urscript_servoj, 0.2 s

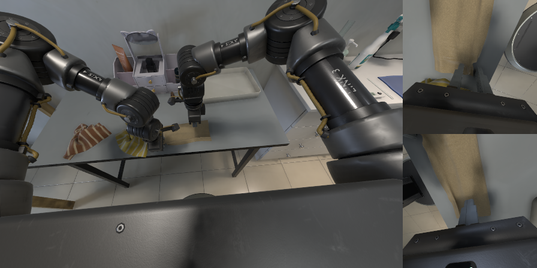R joints 102 -1 -114 94 -65 11 94, 488 -9 59, 0 0 -100, 100 1 0, 0. L joints 100 14 -122 130 -67 -25 113, 426 146 21, 27 0 -96, -96 -1 -27, 28. Torso joints 628. Base. Head -5 58. Camera 119 -6 559, 53 -5 -85, -9 -100 0
servoj([1.7874, -0.0184, -1.9825, 1.6351, -1.1402, 0.1921, 1.6415]) # right
rq_move(255) # right
servoj([1.7521, 0.2478, -2.1222, 2.2705, -1.1690, -0.4281, 1.9691]) # left
rq_move(189) # left
set_torso([0.628])
set_base([0.000, 0.000, 0.0000])
set_head([-0.0889, 1.0106])

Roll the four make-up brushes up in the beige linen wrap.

servoj([1.7729, 0.2635, -2.1016, 2.2609, -1.1619, -0.3555, 1.9403]) # left
set_head([-0.0903, 1.0100])
